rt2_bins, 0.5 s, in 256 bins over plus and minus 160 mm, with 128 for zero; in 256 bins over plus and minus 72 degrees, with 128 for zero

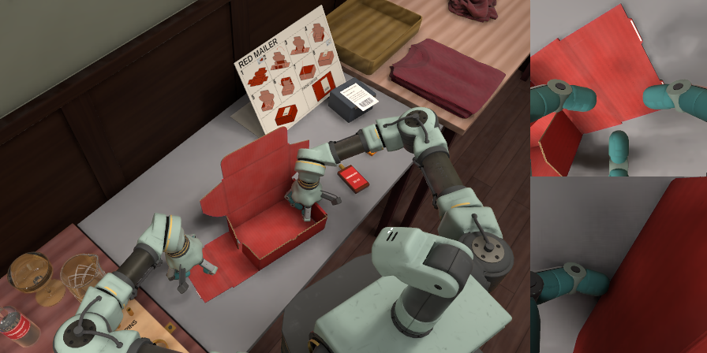R 499 -159 0, 0 1 -100, 0 100 1, 12, tips 0 -17 132, 8 6 130, -13 8 130. L 473 209 76, 1 -21 -98, -3 98 -21, 43, tips 0 31 136, 25 -14 135, -25 -14 135. Base. Camera -65 337 1185, 50 -32 -81, -54 -84 0

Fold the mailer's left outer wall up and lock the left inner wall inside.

0 128 128 128 128 128 128 230 128 128 128 128 128 128 128 128 128 124 135 96 127 128 129 176 128 123 125 128 128 128 128 128 128 128 128 128
